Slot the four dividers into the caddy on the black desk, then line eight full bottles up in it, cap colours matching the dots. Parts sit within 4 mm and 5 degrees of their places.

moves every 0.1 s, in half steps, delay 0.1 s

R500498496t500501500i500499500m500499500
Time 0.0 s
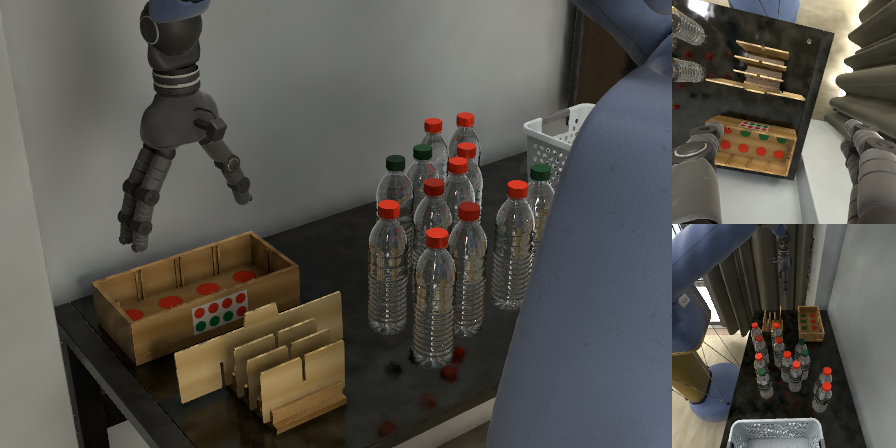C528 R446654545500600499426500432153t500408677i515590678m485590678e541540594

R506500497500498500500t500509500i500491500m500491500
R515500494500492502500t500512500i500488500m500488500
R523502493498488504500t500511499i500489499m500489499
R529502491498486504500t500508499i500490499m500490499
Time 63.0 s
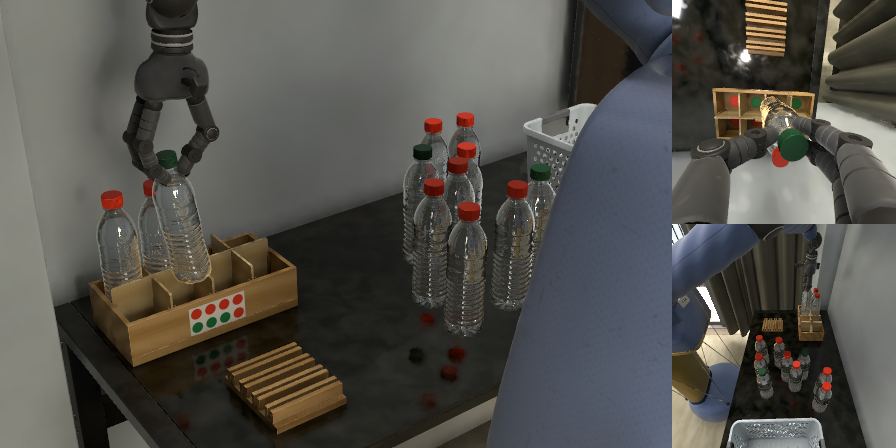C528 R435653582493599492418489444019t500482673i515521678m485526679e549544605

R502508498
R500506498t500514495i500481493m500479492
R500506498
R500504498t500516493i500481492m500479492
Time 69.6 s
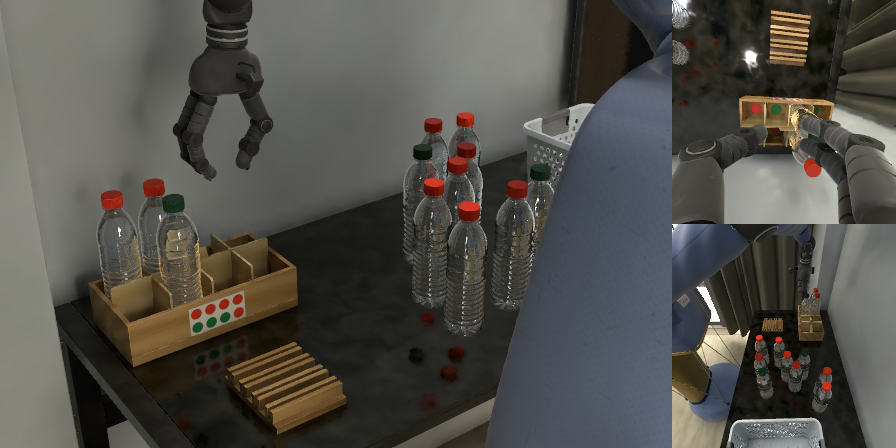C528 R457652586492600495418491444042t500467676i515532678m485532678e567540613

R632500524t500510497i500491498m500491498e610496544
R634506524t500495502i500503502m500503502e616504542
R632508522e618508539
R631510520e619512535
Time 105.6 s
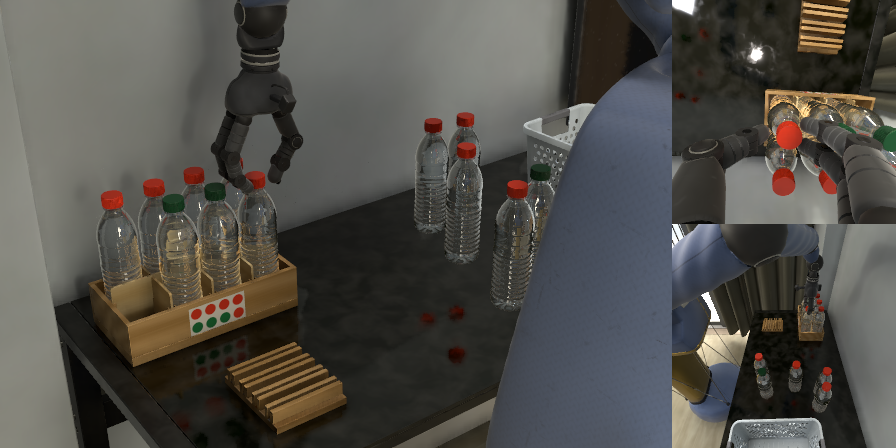C528 R465667603494600495418492443040t500469676i515531678m485531678e575548622

R500482496i500499500m500499500
R500466496m500499500
R512462497i500498500
R528464499
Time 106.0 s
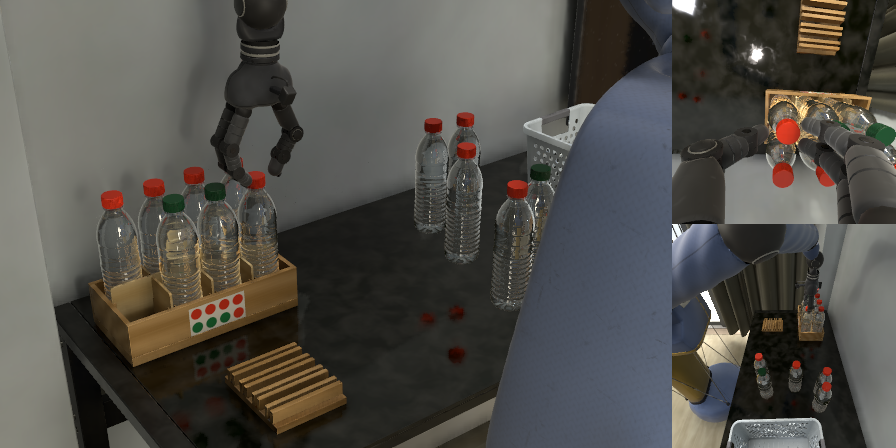C528 R465662603494600495418492443040t500468676i515532678m485531678e576546622

R560462505
R588460507502500498500e581474514
R612468508e601478516
R626480507e614490522
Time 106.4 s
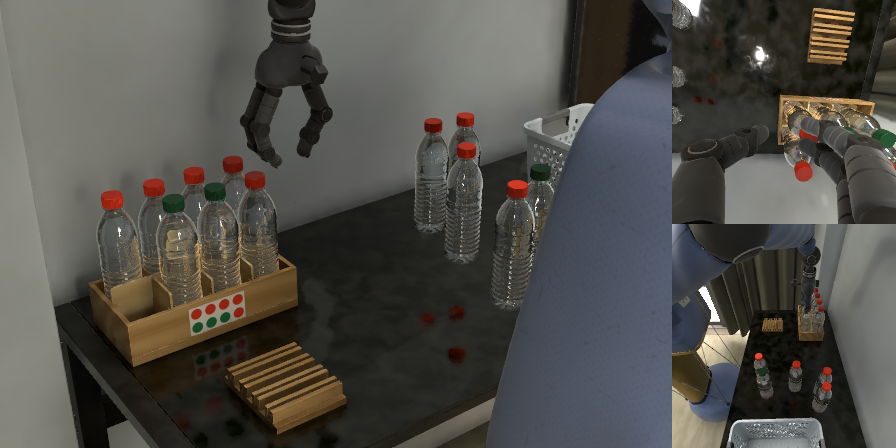C528 R480655605494600497418493443040t500468676i515531678m485531678e589541623

R632492510e624504525
R634496510e626510522
R634502510e627516518
R634502510e628520512
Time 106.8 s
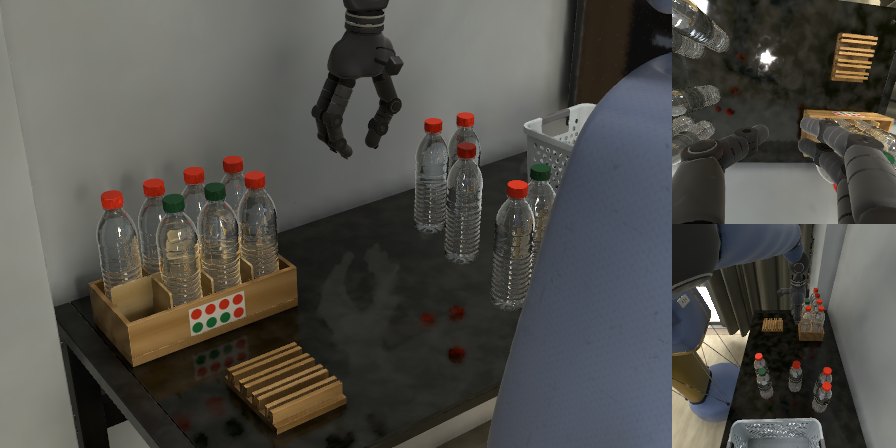C528 R508653607493600497418493443040t500468676i515531678m485531678e616540628

R634502510e630524508
R634502510e633530502
R634502510e635536496
R634504510e634546490
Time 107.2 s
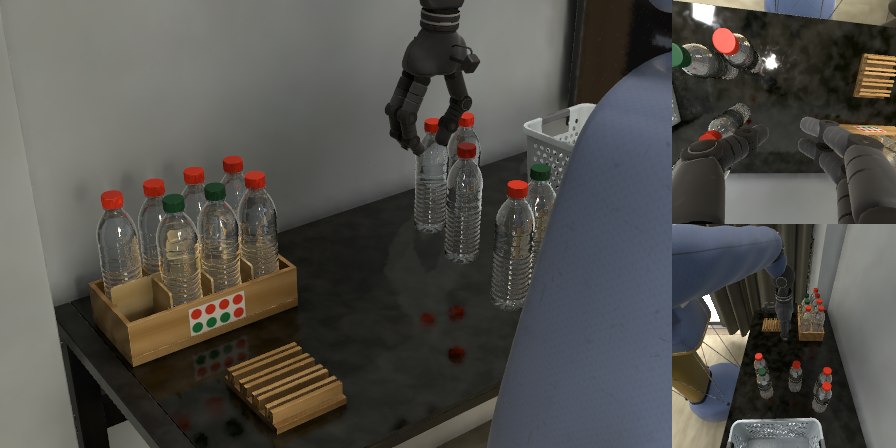C528 R537654610493600496418492443040t500468676i515531678m485531678e645545630

R632506510e635554486
R632512510e633564482
R624518511e623572481
R612526508e609580481
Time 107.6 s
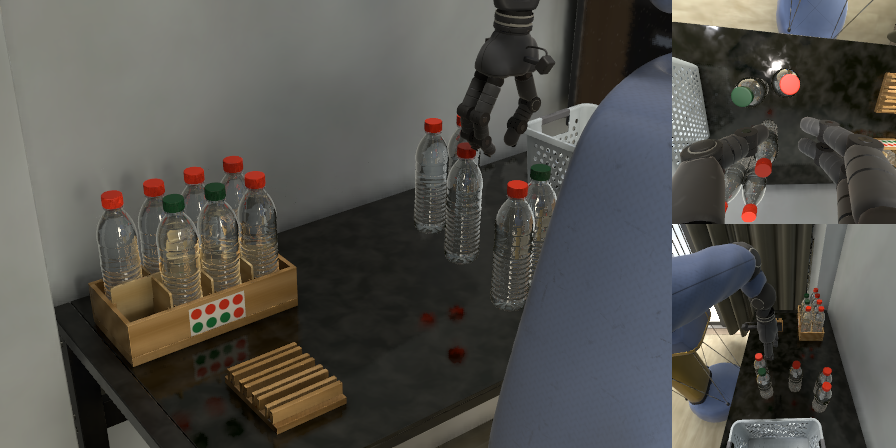C528 R565656613493600496418492443040t500468676i515531678m485531678e675557627

R584528502e579566483
R554526501
R524514499
hold
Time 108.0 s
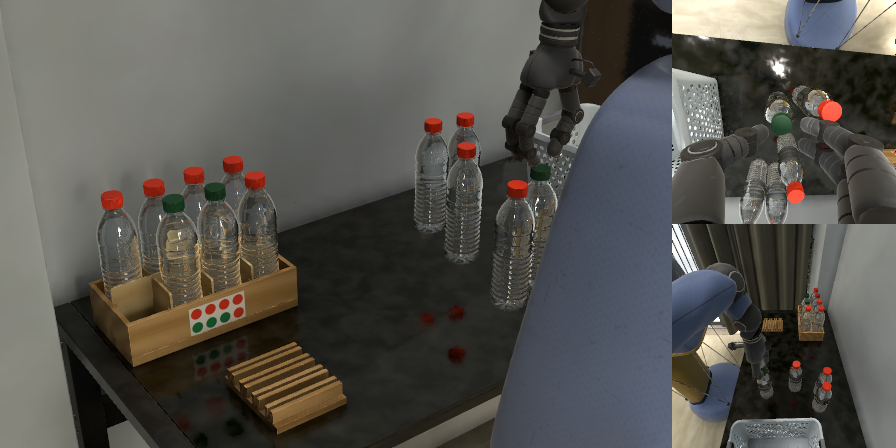C528 R581662615493600496418492443040t500468676i515531678m485531678e693570623

hold
hold
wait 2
R500496498
R500496498
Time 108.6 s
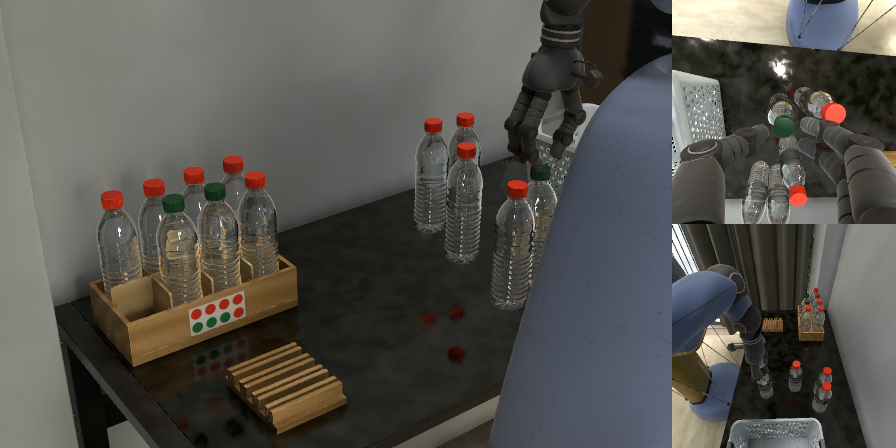C528 R582662615494600496418493443040t500468676i515531678m485531678e694571623

R500496498
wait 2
R499508496
R499518496t500503500i500496500m500496500
R499522496t500504500m500495500
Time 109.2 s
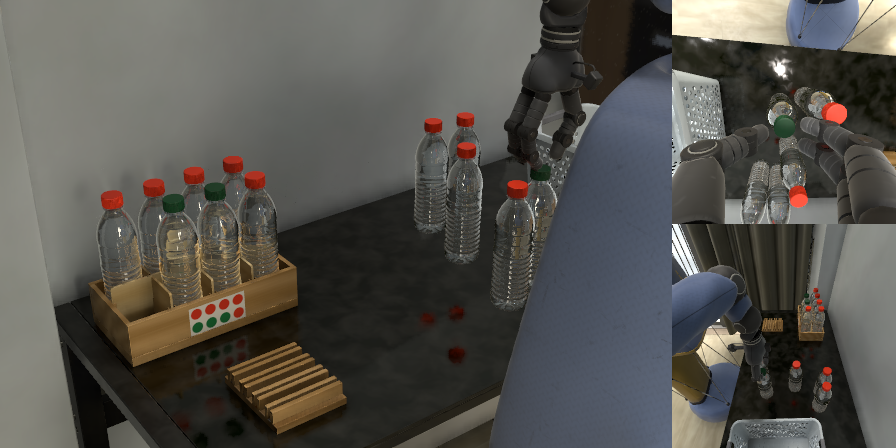C528 R582664615495600496418493443040t500468676i515531678m485531678e694571623

R500522496i500496500
R500520496t500504500i500496500m500495500
R500516498t500504500i500496500m500495500
R498510498i500496500m500495500
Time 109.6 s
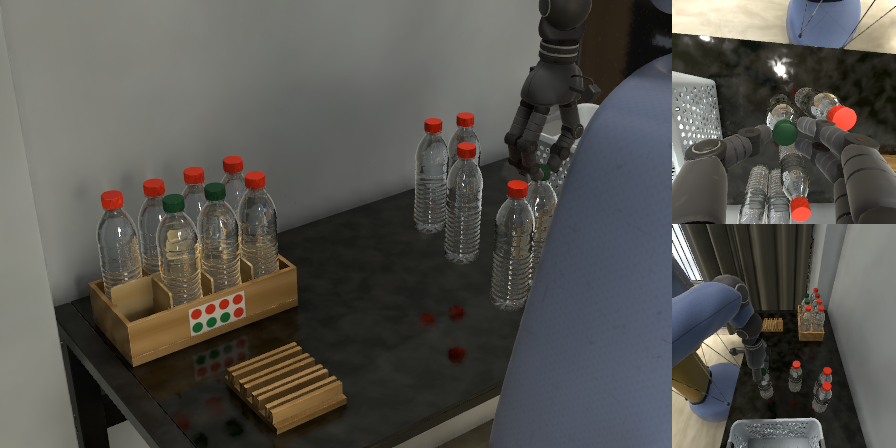C528 R582669614495600496418493443030t500473676i515526678m485525678e693573624

Rt500504500i500496500m500495500
Rt500499500i500496500m500501500
R500498496i500501500m500499500
Rt500511496i500493497m500491497
Rt500522492i500485495m500483494
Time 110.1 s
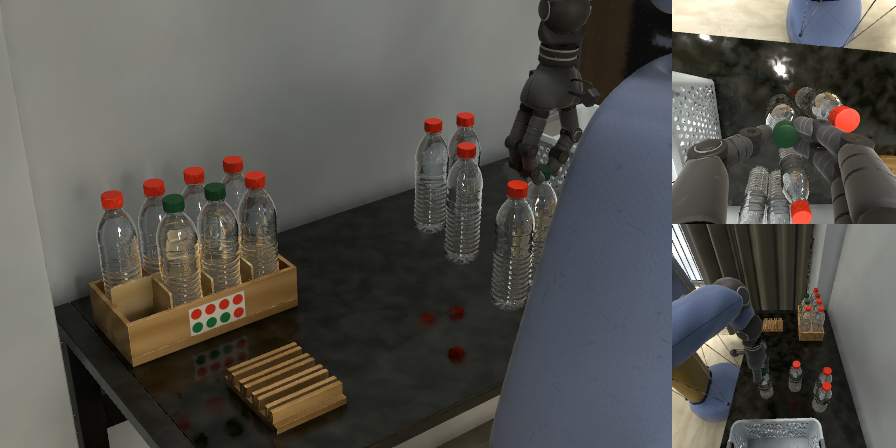C528 R582670614494600496418493443026t500474676i515523678m485522678e693574625

Rt500522492i500484495m500483494
R498492498i500484495m500483494
R496484500m500482493
R489476505502502500500t500522491i500483494m500481493e498488498
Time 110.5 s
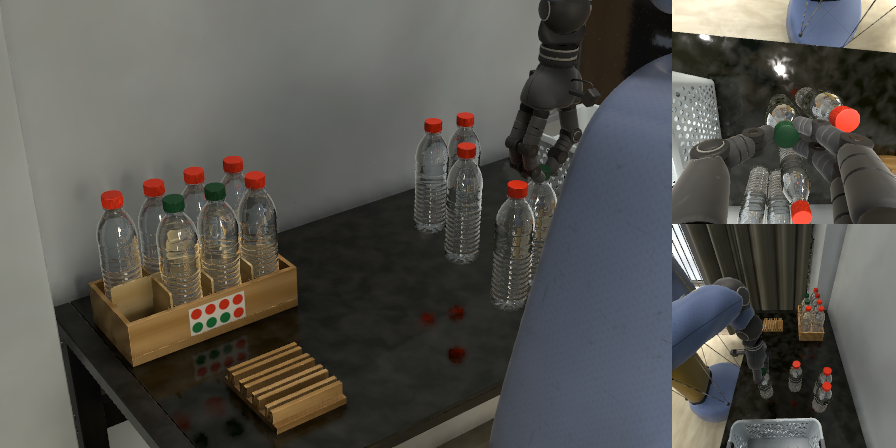C528 R581670615494600496418493443021t500477676i515521678m485521678e693574624

R478468511t500525489i500481493m500479492e486478500
R459460519500504500500t500528487i500479491m500477490e467466506
R439456521500506500500e446458512
R420456508500506500500m500476490e430446514
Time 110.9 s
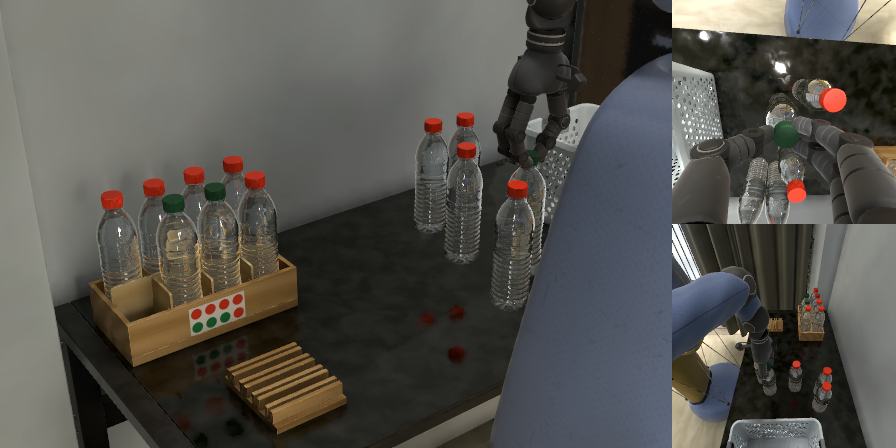C528 R575664618495600496416494445020t500478676i515520677m485520678e688568625

R408456491500506500500e418444514
R404456474500506502500e414444510
R406460464500506502500e412448507
R407462454500504502500e413454505
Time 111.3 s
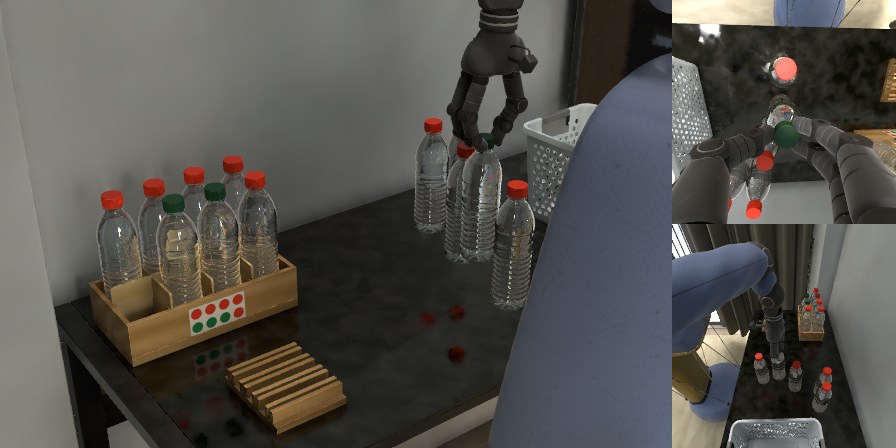C528 R555656616495600497414494449020t500478676i515520677m485520678e669554628

R407464450500504502500e411460503
R408466448500506502500e411462499
R408468448500506502500e410464497
R408468448500506502500e410468493
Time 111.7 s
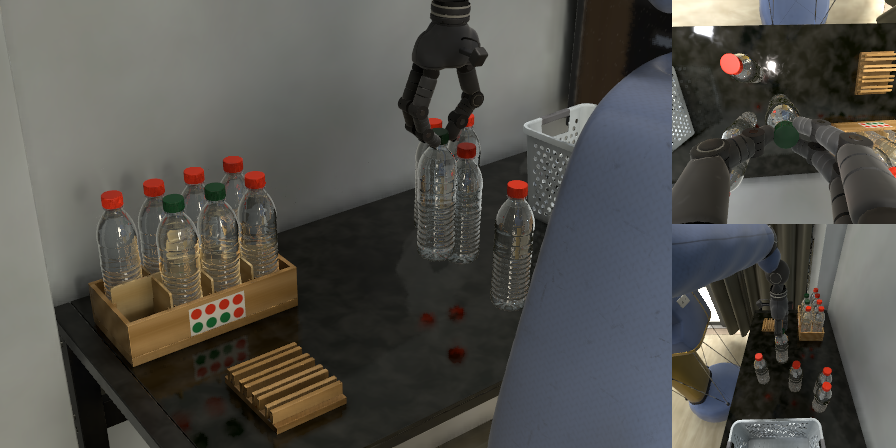C528 R533649605495600497412495453020t500478676i515520677m485520678e642541628

R408470446500506502500e410472491
R408472446500506502500e409476489
R408472446500506502500e409478487
R406474444500506502500e409480485
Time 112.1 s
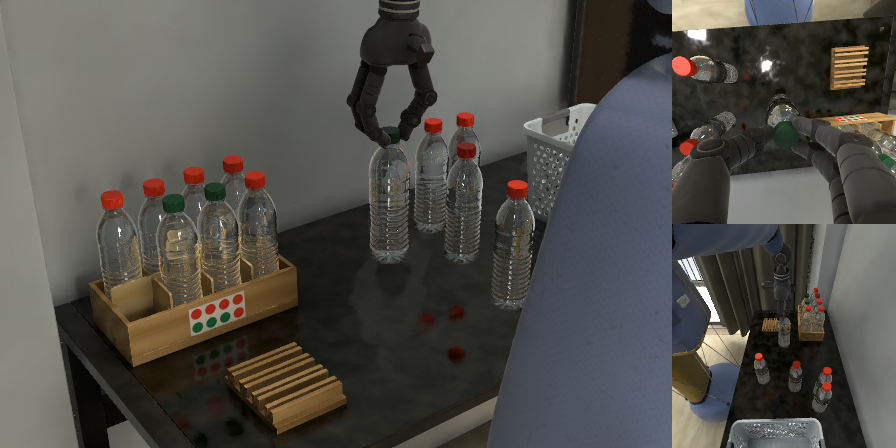C528 R515645595495600498410495457020t500478676i515520677m485520678e626535625

R408476444500506502500e410482481
R408478446500506502500e410486479
R406480446500506502500e408490475
R406482446500506502500e409492473
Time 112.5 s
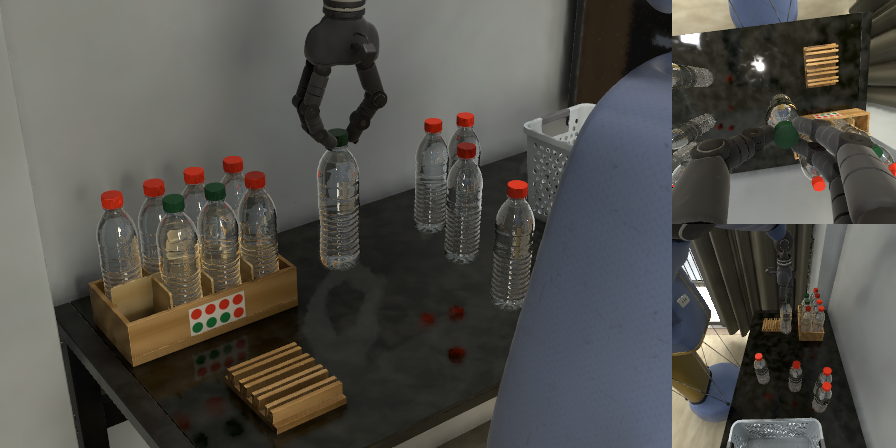C528 R495641584495600498408494461020t500478676i515520677m485520678e604530620

R406484446500506502500e409496471
R404486448500506502500e409498467
R403488450500506502500e408500463
R401488452500508502500e408502461
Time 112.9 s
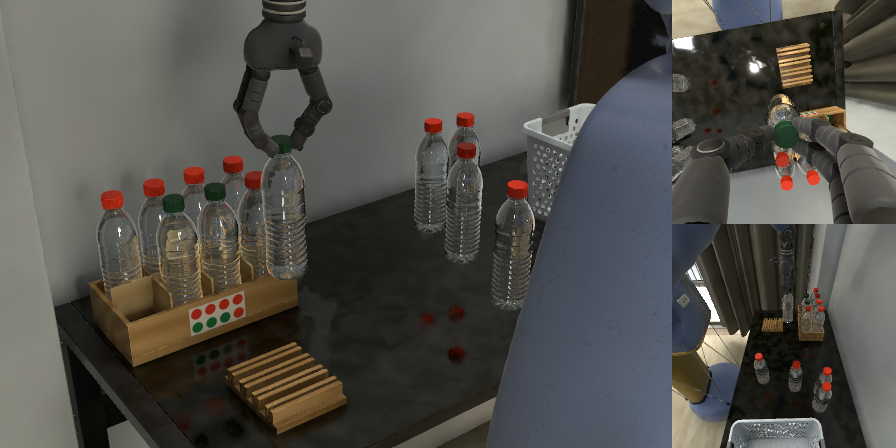C528 R474639573495600498406494465020t500478676i515520677m485520678e583528612

R401490454500508502500e410506459
R403494456500506502500e411510455
R400494462502506502500e411512453
R396496473502506502500e413516451
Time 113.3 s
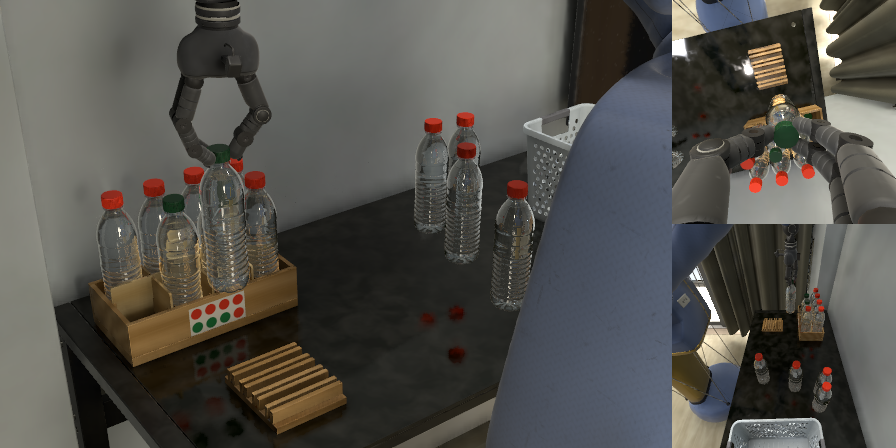C528 R453638564495600498405495470020t500478676i515520677m485520678e563529602

R395498483500506502500e416520449
R401502504500504502500e425524455
R411502523502504502500e434524460
R429504538e447526471
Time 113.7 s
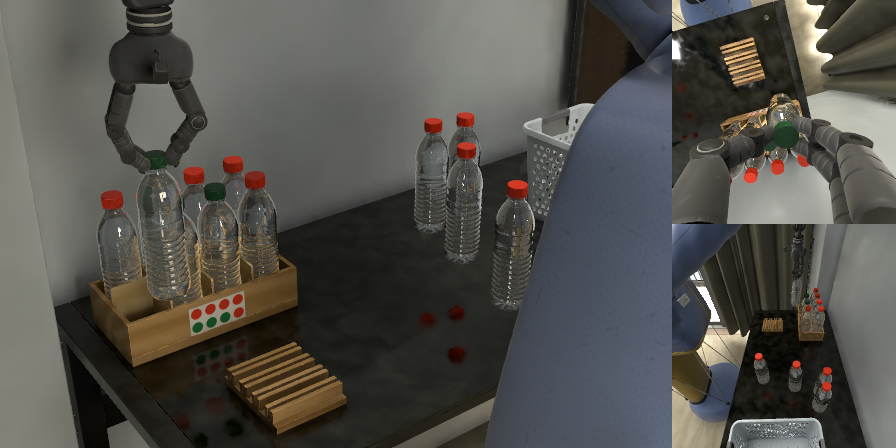C528 R431639563495600498404495474020t500478676i515520677m485520678e544532590

R447504542e462522481
R467500536e479516491
R485496524e490510497
R497496510e496508501
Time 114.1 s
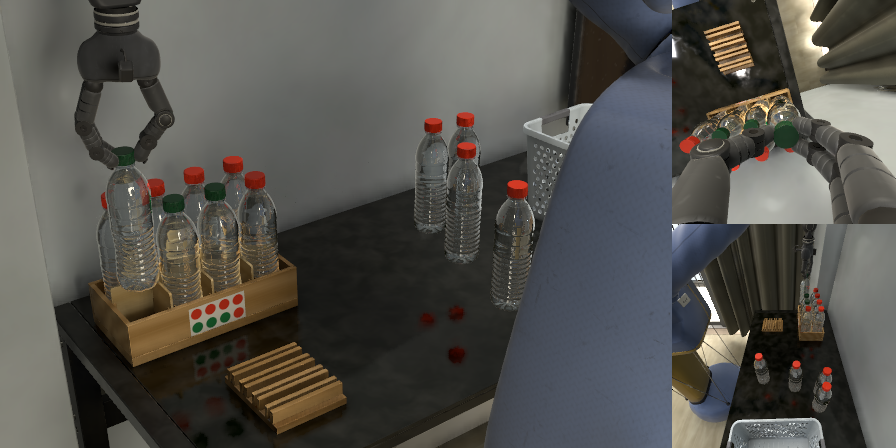C528 R420641571495600498403494475020t500478676i515520677m485520678e536536585

Re498506502
hold
hold
hold
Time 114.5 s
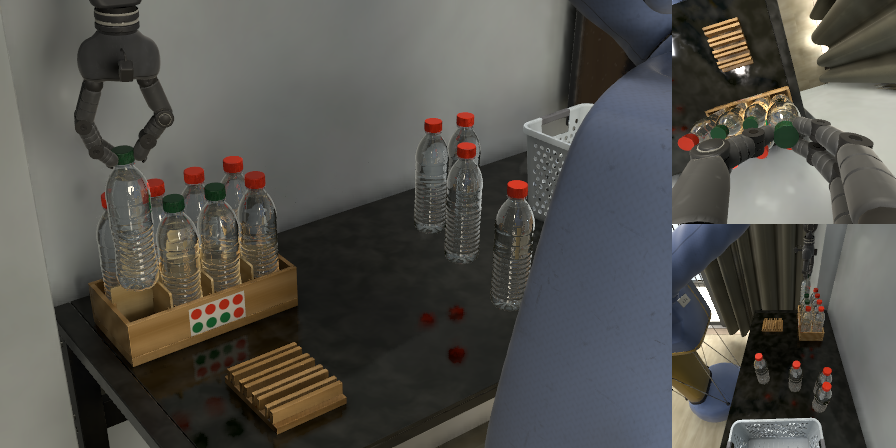C528 R420641571494600499404494474020t500478676i515520677m485520678e535537585

hold
hold
R500506498
R502520500
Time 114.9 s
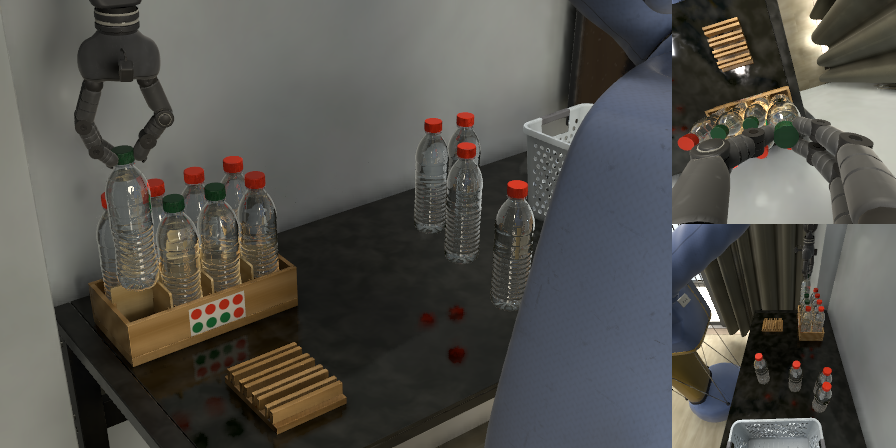C528 R420642572494600499404494475020t500478676i515520677m485520678e535537586

R502532502
R502536502500502502500e492526515
R500548500e490530515
R502560498e486538516
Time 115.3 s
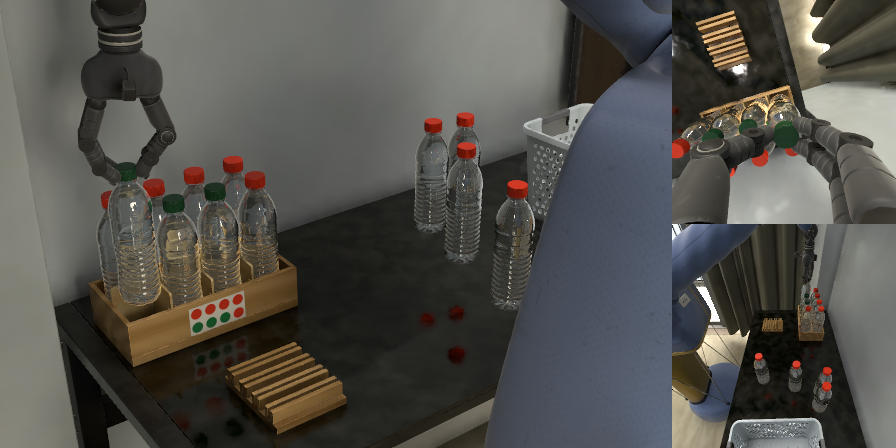C528 R420649572494600498403493475020t500478676i515520677m485520678e535540588

R500562498e484542518
R500554498e484538514
R500538496e487528508
R501522494e489520505
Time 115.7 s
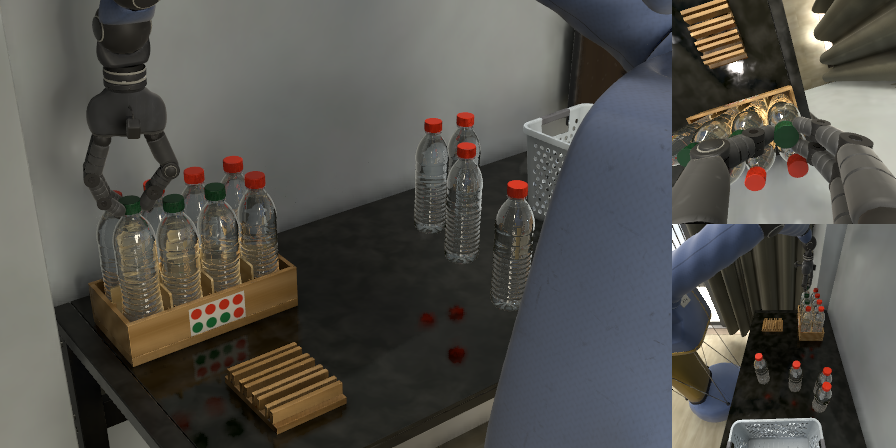C528 R420663573494600498403494475020t500478676i515520677m485520678e533548592

R500508496e492514503
R500506498t500521491i500484494m500482493e494512501
R500504498t500507497i500495498m500494498
Rt500499500i500501500m500501500
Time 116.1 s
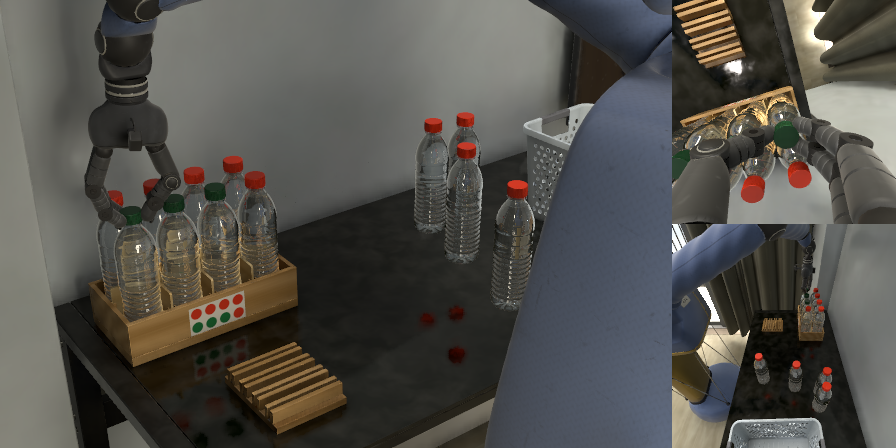C528 R420666572493600498403493475021t500477676i515520677m485520678e532550593

R500502498t500498500i500502500m500502500
Rt500497500i500503500m500503500
Rt500496500i500504500m500504500
Rt500492500i500508500m500509500
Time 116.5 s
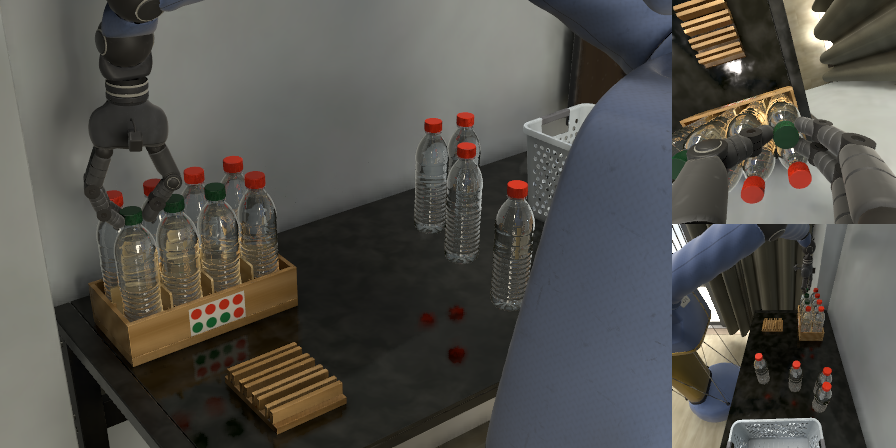C528 R420667572493600498403493475027t500474676i515523677m485523678e532550593

Rt500495501i500509501m500507500
Ri500506501
Ri500502500m500501500
R501498494i500499500
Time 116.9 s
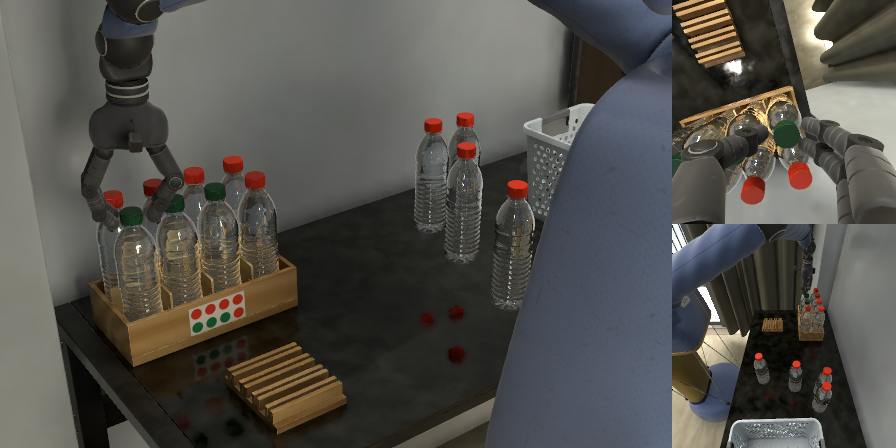C528 R420667572493600498403493475040t500468677i515532678m485531678e532550593

hold
hold
R500496498
hold
R500488498t500491500i500508500m500508500
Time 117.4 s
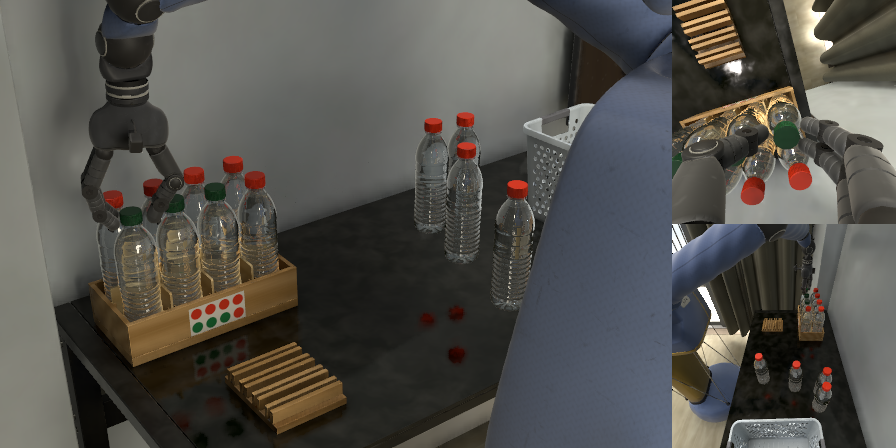C528 R420667572493600498403493475040t500469677i515530678m485531678e532550593

R500474496t500483500i500517500m500516500
R500454496t500481500i500519500m500519500
R502440498
R506422503500498498500e510462481
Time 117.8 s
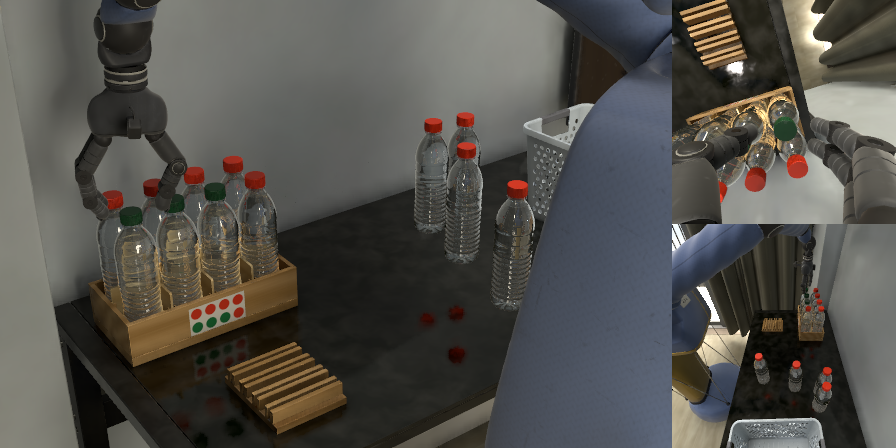C528 R420660572493600498403493475072t500452677i515546678m485546678e533548592

R513404508500494498500e519448476
R524400519500490500500e530444484
R538412533500484500500
R545430540500480498500
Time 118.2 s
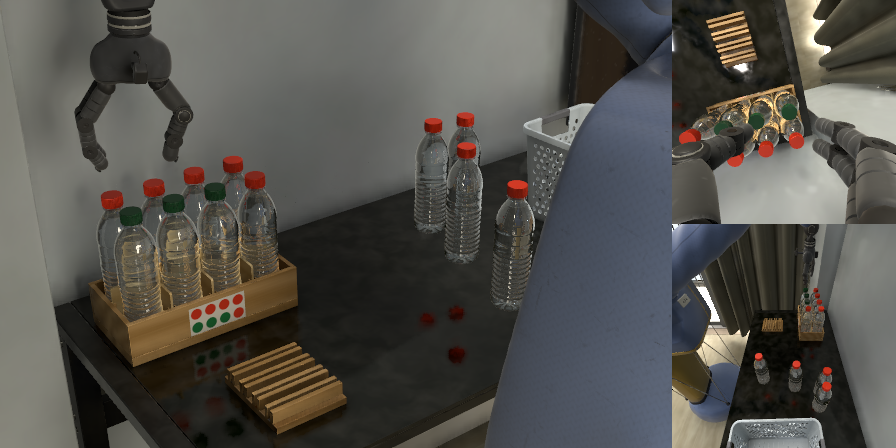C528 R424641576493600498405493470080t500448677i515550678m485550678e539537589

R545444542500478498500
R541452543500476498500
R538450549500474500500e538468503
R533456544500476498500
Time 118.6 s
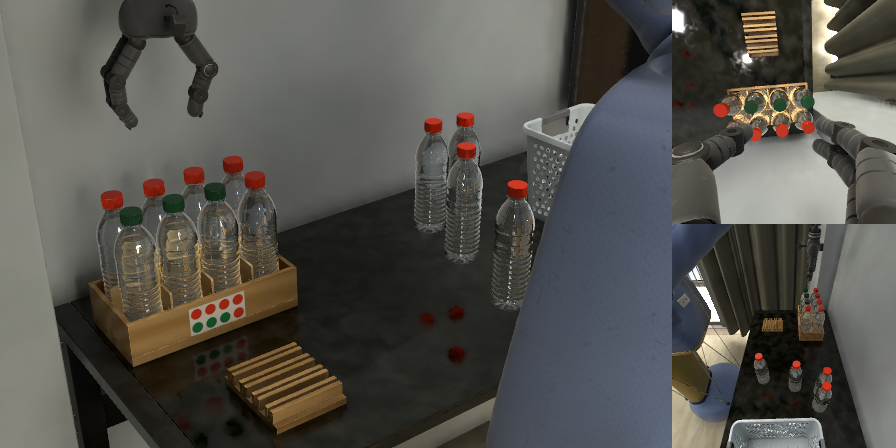C528 R433629586494600497412493454080t500448677i515550678m485550678e550528591

R526466535500482498500
R514482520502488500500
R505492507
hold
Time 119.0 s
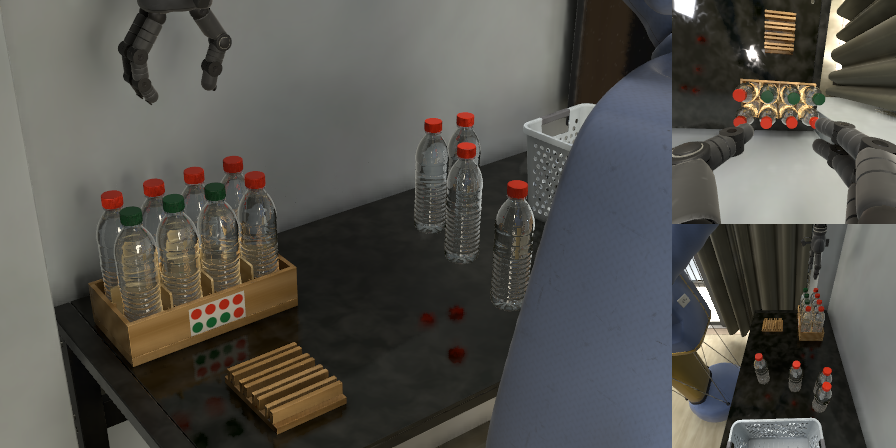C528 R438623593494600496418493443080t500448677i515550678m485550678e556523591

hold
hold
hold
R509488509t500508500i500492500m500492500
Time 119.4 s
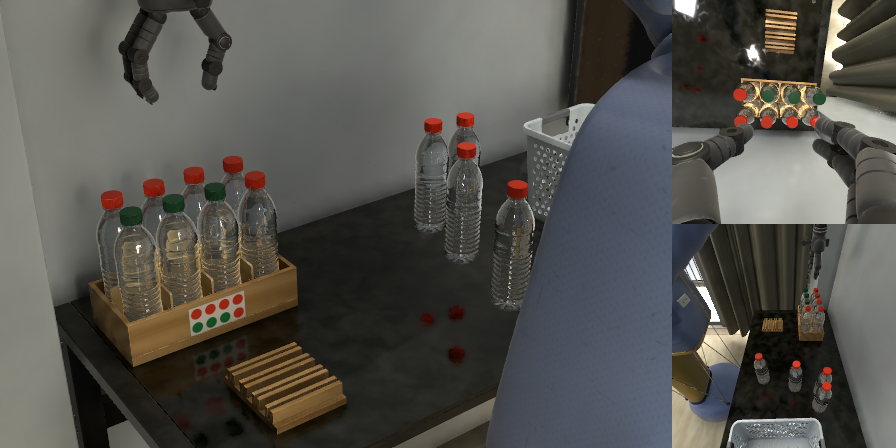C528 R438623593494600497418493443080t500448677i515550678m485550678e556523591

R519478525t500512500i500488500m500488500
R530478538500502500500t500512500i500488500m500488500
R535486547t500512500i500488500m500488500
R533498546t500503500i500498500m500498500e520500517
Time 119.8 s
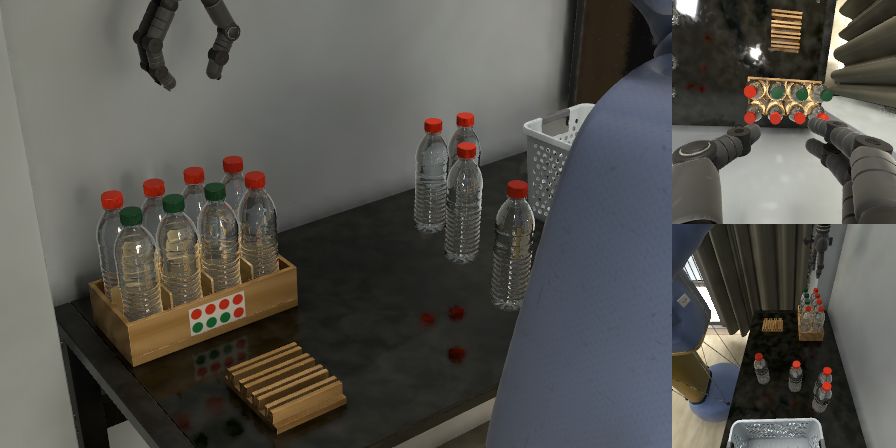C528 R443620600494600497417493444057t500460677i515539678m485539678e560521593

R529512542t500513497i500490498m500490498e516504516
R529536544500500498500t500504500i500495500m500495500
R530562548t500511497i500491498m500491498
R529590546t500499501i500499501m500499501
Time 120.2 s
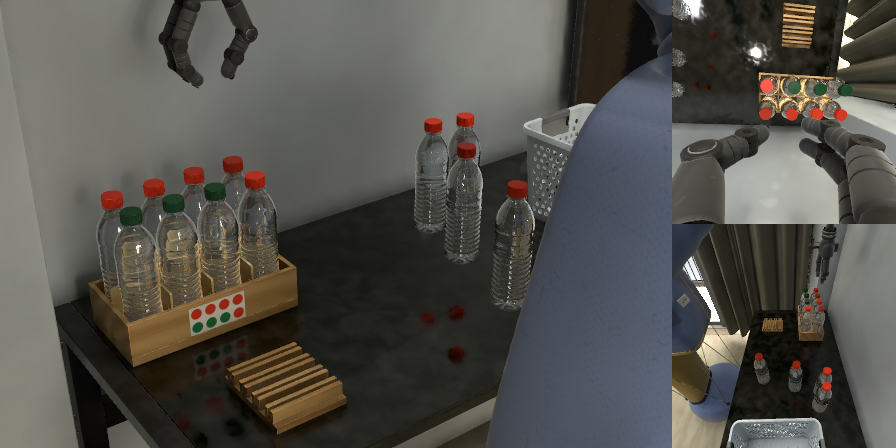C528 R449626610495600496417494444039t500469676i515531678m485531677e565522597

R522608533t500498501e506556553
R514610520e498556546
R507598509e493554539
R505574505e494544532
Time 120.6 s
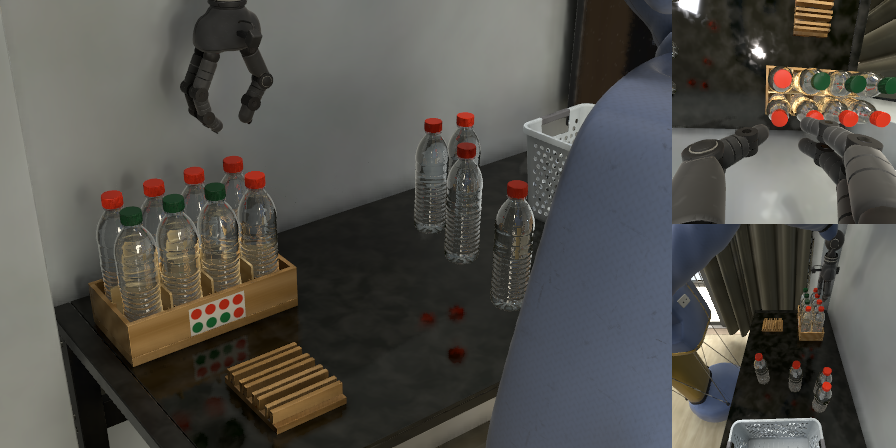C528 R453648617495600496417494444040t500469677i515530678m485531678e567533608

R506548503e496532520
R502522498
R500506496
hold
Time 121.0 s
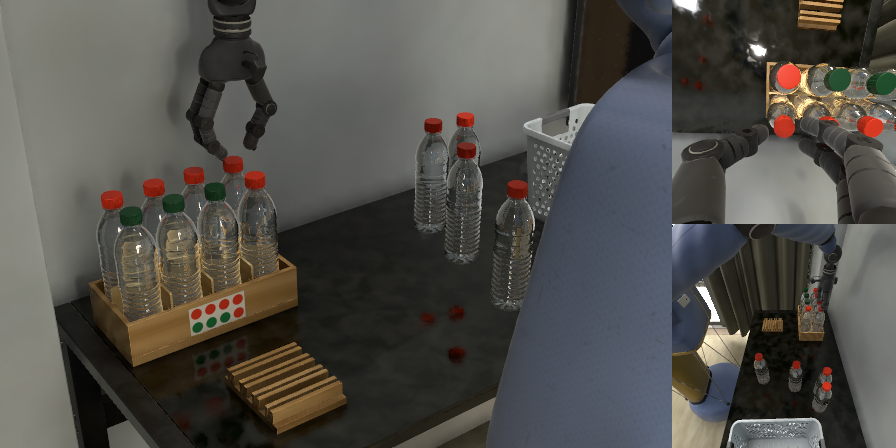C528 R454658618495600496417494444040t500468677i515531678m485531678e566539612

R500498498500498500500
hold
hold
R498508498
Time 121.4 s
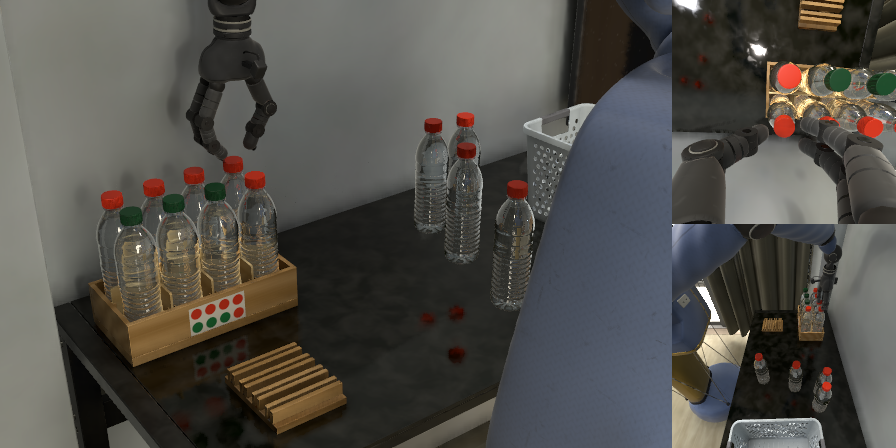C528 R454658618495600496418494443040t500468677i515531678m485531678e566539612

R498518498t500504500i500495500m500496500
R498526498t500505500m500495500
R500526498t500505500i500495500m500495500
R500522496t500505500i500495500m500495500
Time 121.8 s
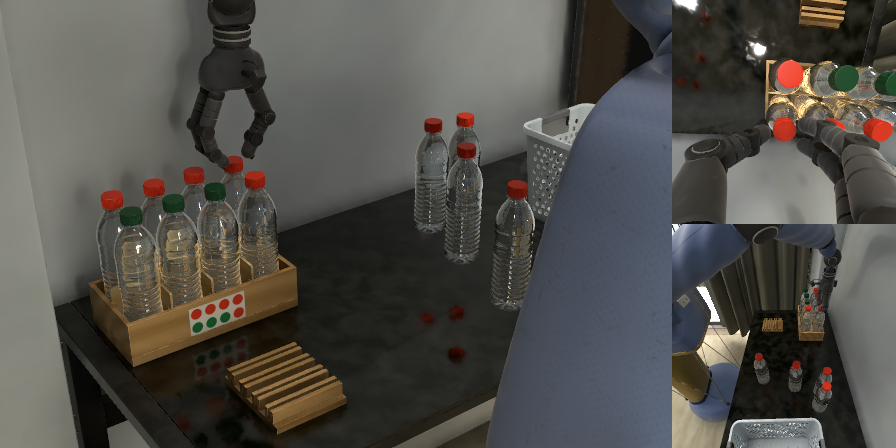C528 R454663618495600496418494443033t500472677i515527678m485527678e565541613

R500516496t500505500i500495500m500495500
R500510496t500505500i500495500m500495500
Rt500499500i500495500m500495500
Rt500506498i500496498m500496498
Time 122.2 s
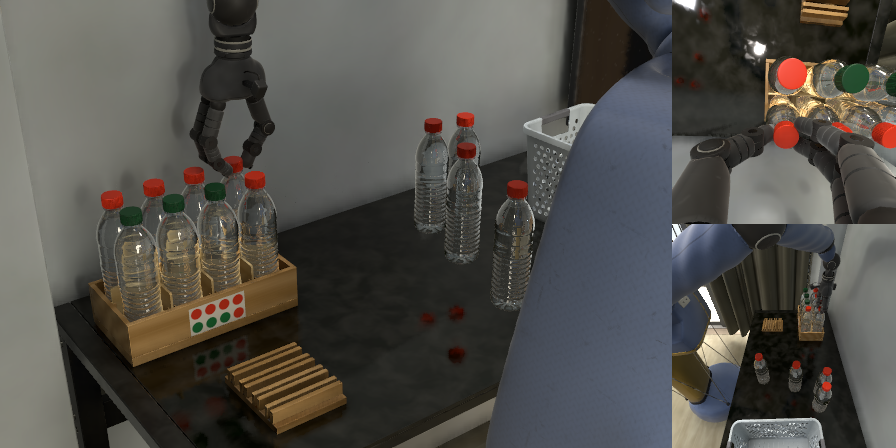C528 R454666618495600496418494443024t500476677i515522678m485523678e565544615

R498502498t500518493i500488495m500488495
Rt500529487i500480492m500480492
Rt500530486i500478491m500478491
R500498496
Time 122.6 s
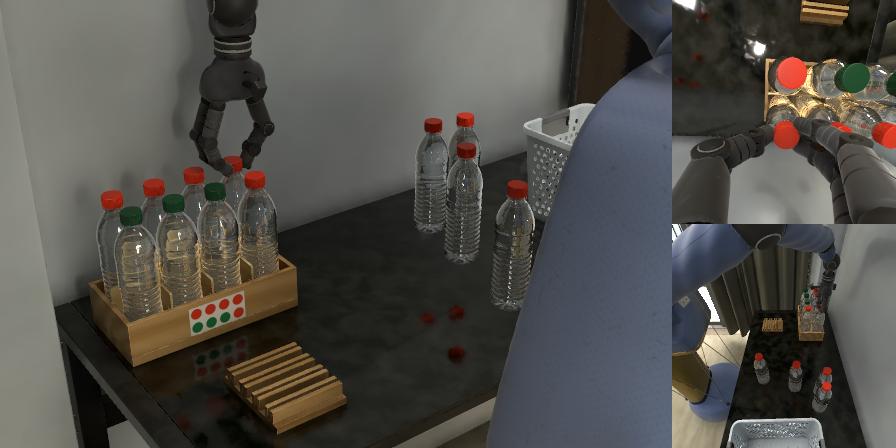C528 R454666618495600496418494443020t500478676i515520677m485521677e565544615

R500496496m500477491
R500494496
R500492496
R500490496
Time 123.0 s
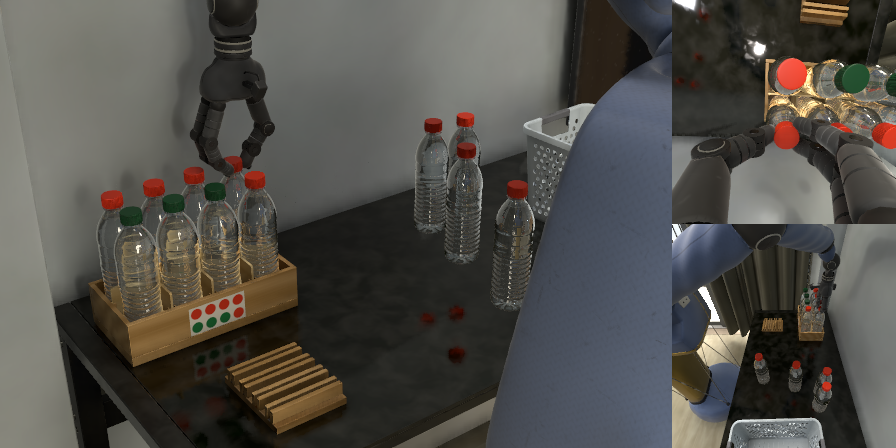C528 R454666618495600496418494443020t500478676i515520677m485521677e565544615

R503490494
hold
R503494494
R500498496
